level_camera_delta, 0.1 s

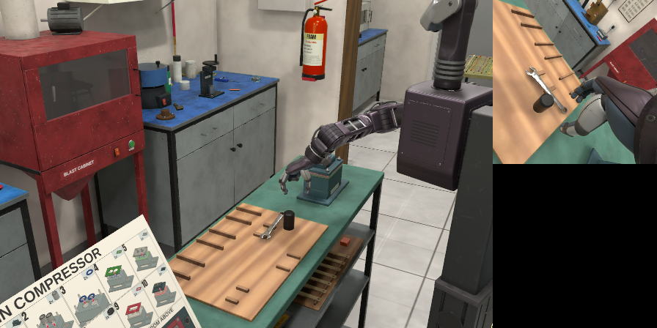R 152 658 1336, 2 100 0, -98 2 19, 48, tips 12 9 104, 20 70 105, 5 70 105, -9 34 55, -18 33 50. Base. Camera 775, 0 39 92, 100 0 0

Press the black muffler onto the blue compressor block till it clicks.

R483511468500507501501t500500500i500500500m500500500r500500500l501500499
